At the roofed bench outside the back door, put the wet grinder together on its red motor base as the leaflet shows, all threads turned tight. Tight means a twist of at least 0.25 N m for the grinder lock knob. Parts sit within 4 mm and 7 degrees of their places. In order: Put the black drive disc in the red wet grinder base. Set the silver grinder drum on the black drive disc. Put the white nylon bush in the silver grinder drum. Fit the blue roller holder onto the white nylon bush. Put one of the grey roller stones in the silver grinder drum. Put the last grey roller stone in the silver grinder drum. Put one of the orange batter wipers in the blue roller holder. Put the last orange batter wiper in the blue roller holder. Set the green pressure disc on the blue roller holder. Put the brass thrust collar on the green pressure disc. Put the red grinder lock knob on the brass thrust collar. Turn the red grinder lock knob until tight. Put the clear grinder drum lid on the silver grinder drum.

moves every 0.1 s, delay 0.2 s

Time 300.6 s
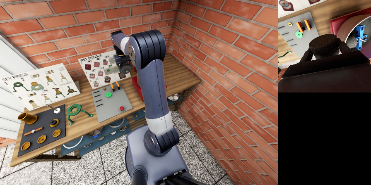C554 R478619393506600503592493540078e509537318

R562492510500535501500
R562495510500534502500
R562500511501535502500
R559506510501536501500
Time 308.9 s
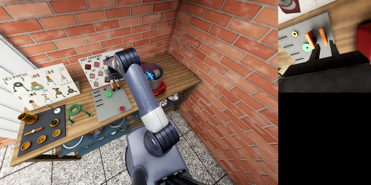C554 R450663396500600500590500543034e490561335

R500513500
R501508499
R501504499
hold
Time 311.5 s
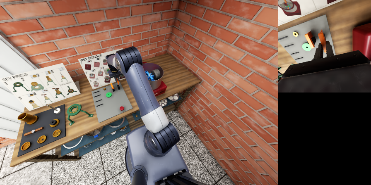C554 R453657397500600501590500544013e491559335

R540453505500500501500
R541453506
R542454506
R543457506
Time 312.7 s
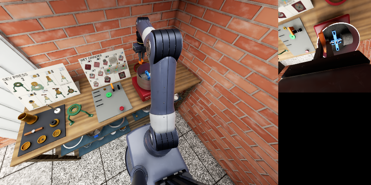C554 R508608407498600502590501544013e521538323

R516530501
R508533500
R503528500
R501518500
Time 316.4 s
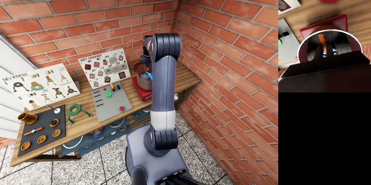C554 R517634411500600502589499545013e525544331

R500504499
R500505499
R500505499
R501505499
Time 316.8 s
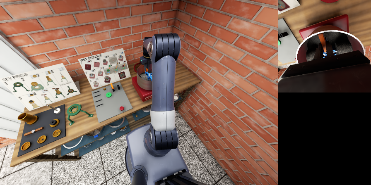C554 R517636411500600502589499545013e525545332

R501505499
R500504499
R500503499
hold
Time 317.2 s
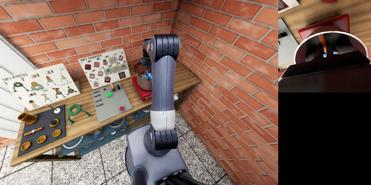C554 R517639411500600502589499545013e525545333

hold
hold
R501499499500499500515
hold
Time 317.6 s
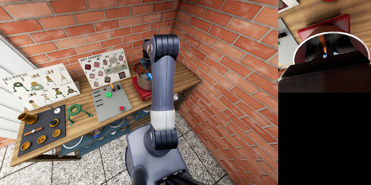C554 R517640411500600502589499545013e524546333

hold
hold
R499496499
R498487499
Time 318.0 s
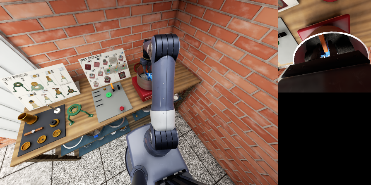C554 R517639411500600502589499546028e524546333

R494476497
R483468495
R471462492
R463458489
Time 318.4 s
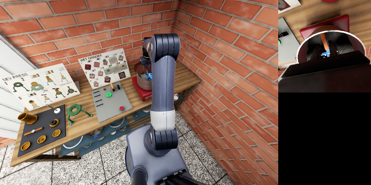C555 R516634410500600502589499545028e524544331

R457460488500500500506
R453474487
R449491487
R446511486499500500500
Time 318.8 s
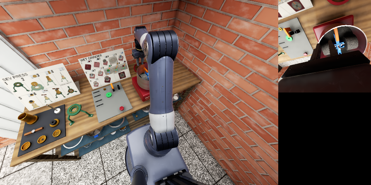C554 R501617406500600502589499545028e518540325

R444526485
R447536486
R450541486
R453545487499500501500
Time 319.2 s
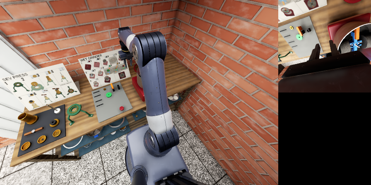C554 R477620401501600501589499545034e509542324

R455546488
R457548488
R460546489
R466540491
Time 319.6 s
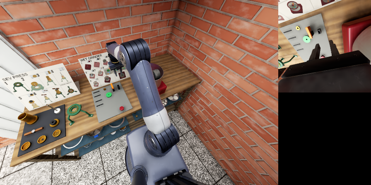C554 R456640395500600500589499545034e497549328

R475531493
R484521494
R490513496
R495507498
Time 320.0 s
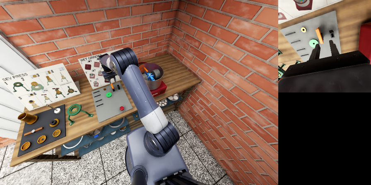C554 R441657391500600500589499545034e486559332

R498503499
hold
hold
hold
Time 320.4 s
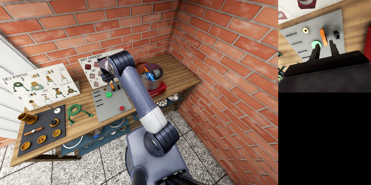C554 R438662390500600500589500545034e484562332

hold
hold
R502499500
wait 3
R502509500500501500500
R502519500500502500500
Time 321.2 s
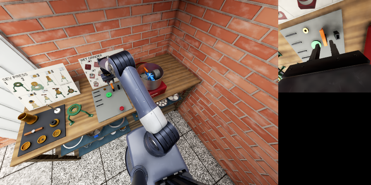C554 R438662391500600500589500546034e484562332

R501522500
R501517500
R501511499500500500500
R501505499
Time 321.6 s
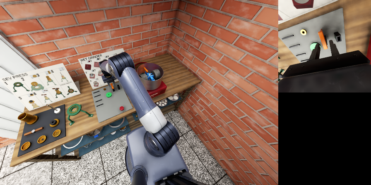C554 R438668391500600500590500544034e483566334

R501502499
hold
hold
R501499500500500500466
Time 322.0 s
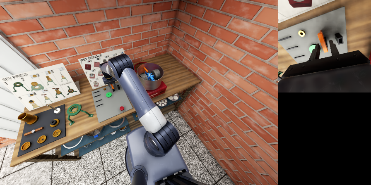C554 R438672391500600500590500544034e482567335

hold
hold
hold
hold
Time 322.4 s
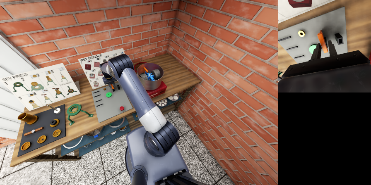C554 R438672391500600500590500544022e482568335

hold
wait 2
R502490499
R502480499
R502474499
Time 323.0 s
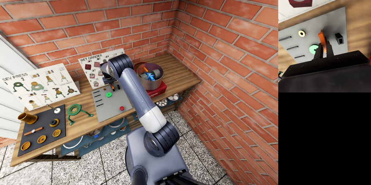C554 R438672391500600500590500544013e482568335

R503472499500501500500
R510467499500508500500
R517461499500517500500
R528456498500527500500
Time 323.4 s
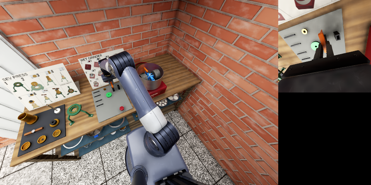C554 R438663391500600500590500543013e484563333

R537453498500536500500
R542453498500540500500
R544453498500542500500
R546454497500543499500
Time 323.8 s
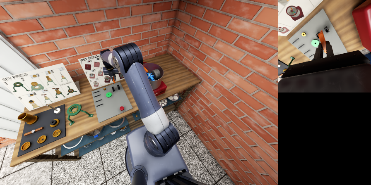C554 R447647390500600501599500514013e493550327

R547456496500544499500
R547460497500545499500
R548463497500545500500
R548467497500545500500
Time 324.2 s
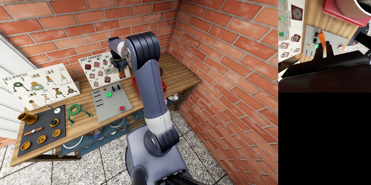C554 R466627390500600501588500452013e506539319

R548472497500545499500
R548479497499545499500
R550485497500545499500
R549494497500544499500
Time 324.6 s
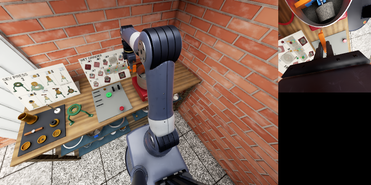C554 R489611388501600501530501405013e516532311

R549503496500544499500
R546517497500544499500
R543528497500543499500
R538532497500538499500
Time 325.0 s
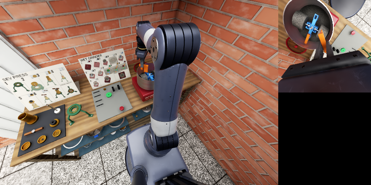C554 R510608387501600500463500407013e524530307

R531530498500532499500
R521522499500523500500
R513515499500514500500
R507508499500507500500
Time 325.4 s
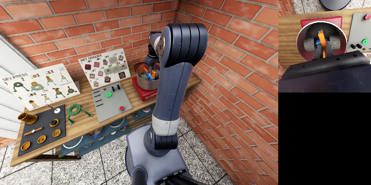C554 R525619386501600499422500437013e528530309

R504504499500504500500
hold
hold
hold
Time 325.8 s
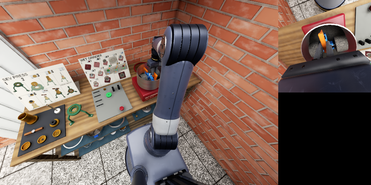C554 R530626386501600498411500455013e530531311

hold
hold
R499500499
hold
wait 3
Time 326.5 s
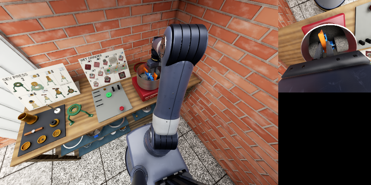C554 R530626386501600498411500455013e530531311

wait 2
R501500499
R502502497500500499500
R502503495
R502503495499499499500
R502503496
R502504498
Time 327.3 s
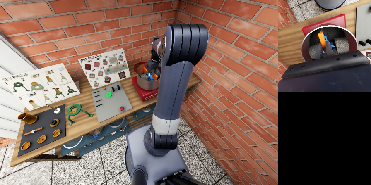C554 R531627385502600498411501455013e530531311

R501505499
R500505499
R500505499
R500505499
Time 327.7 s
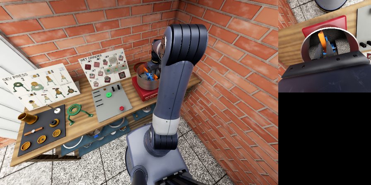C554 R531629384502600497411501454013e530531311

R501506499
R501505499
R500505499
R500505500
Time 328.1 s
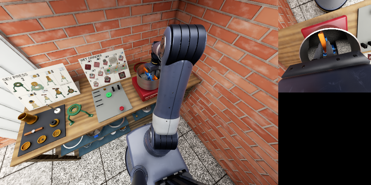C554 R531632384502600497411501454013e530532312

R500505500
R500505499
R500505499
R500505499
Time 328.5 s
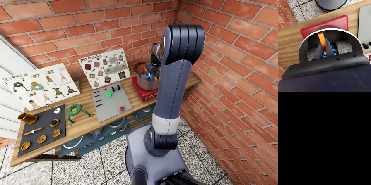C554 R531634384502600497411501454013e530532313

R500505499
R500505499500501500500
R500505499
R500505499
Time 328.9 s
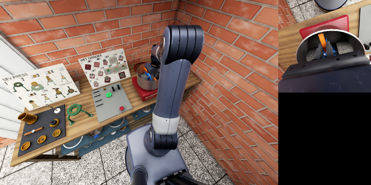C554 R531636384502600497411501454013e530533314

R500505500
R500504500
R501503500
hold
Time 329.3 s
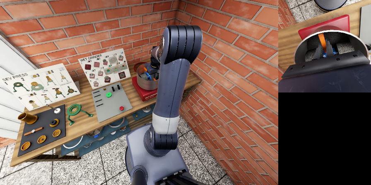C554 R531639384502600497411501455013e530533316

hold
R500500499
hold
R500500500500500500515
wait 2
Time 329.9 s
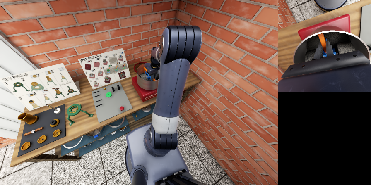C554 R531640384502600497411501455013e530534316

R500499499
R500496499
R499488499
R495479499501497500500
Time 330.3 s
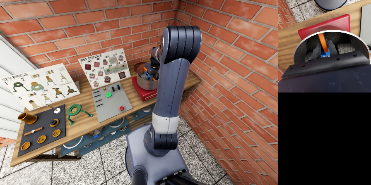C554 R531639384502600497411501455028e530534316

R485471498501492500500
R474466497500487500500
R463461497500482500500
R455462497500478500500
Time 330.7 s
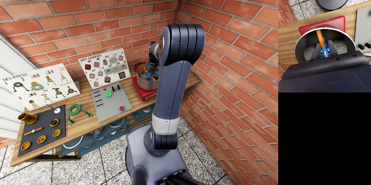C554 R528631384503600498414501450028e528532312

R451471496500476501500
R447484496500474501540
R443500496500471501540
R441513495499469501540
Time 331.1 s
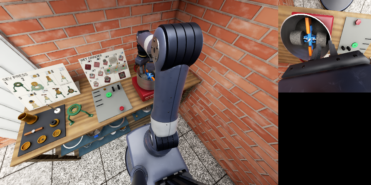C554 R506615382503600499437501422028e523529306

R441523495500468501540
R443530496500467501540
R447536496500468502540
R450539496500469502533
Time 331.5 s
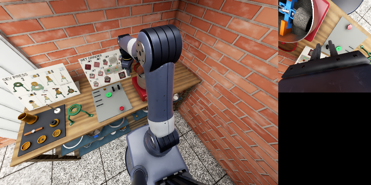C554 R481622380503600500479501402033e514532309

R452542496500470501500
R453544496500470501500
R455546496499471501500
R457546497499472501500
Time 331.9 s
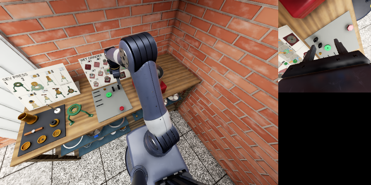C554 R459639379502600501526500403069e501539316

R459546497500473502500
R463544497500474502500
R469539497500478501500
R477530498500484501500
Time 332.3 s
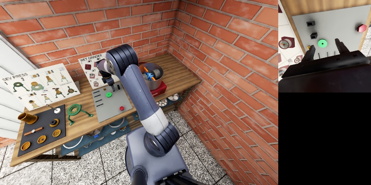C554 R442657377501600500559499420071e487551324

R485520499500489501500
R491512499500493501500
R496506500
R498503500500498501500
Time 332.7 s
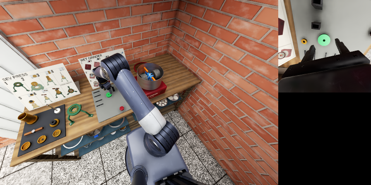C554 R431670377501600500579499438071e478562328

hold
hold
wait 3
R502499499
R503499499
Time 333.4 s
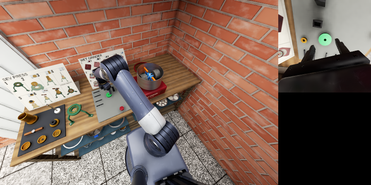C554 R429672377500600500581500441071e477564328

hold
hold
hold
R501506499
R501515498
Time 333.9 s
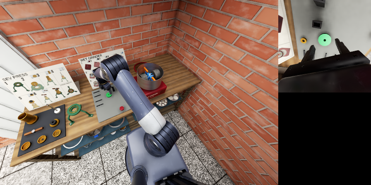C554 R429673377500600500581500441071e477564328

R501521498
R501522499
R501517500501500500500
R502511500
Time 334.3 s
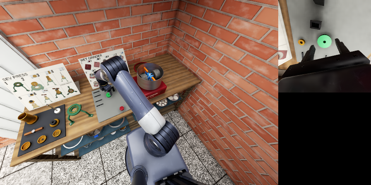C554 R429677376500600500581500441071e476567329

R501506499
R501504499
hold
hold
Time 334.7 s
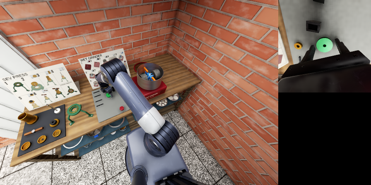C554 R429684376500600500581500441071e474570331

R501498500500500500460
R501499500500500500460
R501499499500500500460
R501499499500500500460
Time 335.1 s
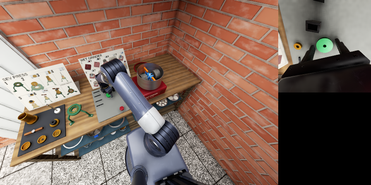C554 R429685376500600500581500441066e474571331

R502499499500500500460
R502499500500500500490
R501498500500500500490
R501499500500500500490
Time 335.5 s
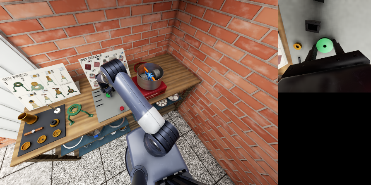C554 R429685376500600500581500441053e474571331

R501499499
hold
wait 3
R501488500
R503476500
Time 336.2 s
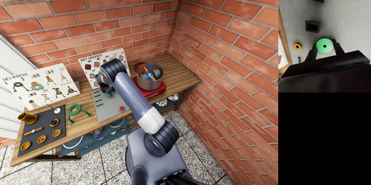C554 R429685376501600500581500441053e474571331

R514464502
R526457505500499500500
R538454508
R546457509499499500500
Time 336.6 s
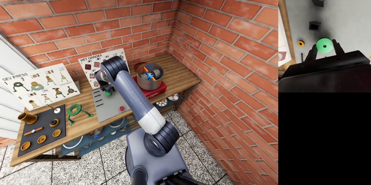C554 R432676377501600500581500441053e477565329

R549458510500499500500
R549458510500498500500
R550457510
R549458510500499499500
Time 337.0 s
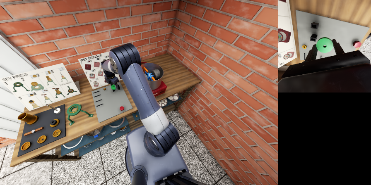C554 R449657381500600500582500442053e491550325

R549458510500499499500
R549457510500499499500
R550458510500499499500
R550460510500498500500
